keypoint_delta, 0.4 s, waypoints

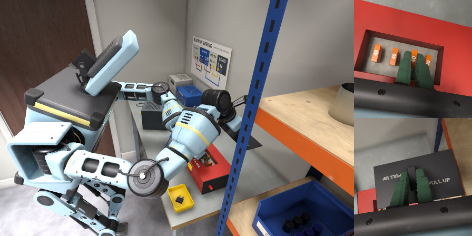R 254 418 584, 61 76 24, 35 1 -94, 13. L 157 648 693, 61 76 24, 36 2 -93, 8. Base. Camera 746, 1 52 85, 100 -2 0

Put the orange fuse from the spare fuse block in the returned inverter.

R501499499502502490493502514 L501502501497499508502500493 B500500500
